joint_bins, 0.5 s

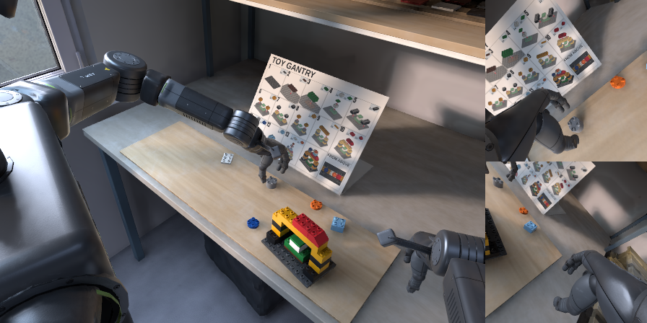R joints 73 44 -85 80 76 -44 4, 582 -204 88, 0 0 -100, 83 55 0, 54, tips 14 12 124, 23 80 125, 6 81 125, -10 40 66, -21 39 59. L joints 78 44 -101 92 41 -55 77, 559 227 55, 1 0 -100, -99 -13 -1, 53, tips 15 -13 124, 24 -81 125, 6 -81 125, -10 -41 66, -21 -39 59. Torso joints 352. Base. Camera 73 -343 705, 43 64 -63, 83 -56 0

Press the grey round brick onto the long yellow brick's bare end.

128 128 128 128 128 128 128 142 128 128 128 128 128 128 128 128 128 128 128 128 128 128 128 120 125 128 122 122 133 131 121 128 124 128 128 132 128 128 131 128 128 128 128 128 128 128 128 128 128 128
